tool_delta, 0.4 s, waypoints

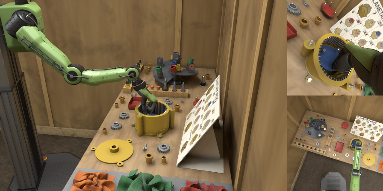R -1 695 1224, -21 96 -20, 98 20 -5, 0, tips 15 41 124, 17 52 126, 6 44 68, -10 41 60. Base. Camera 782, -1 44 90, 100 2 0

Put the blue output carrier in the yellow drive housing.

R501501503500500500501t500504499i500496499m500500500r500501499 B500500500
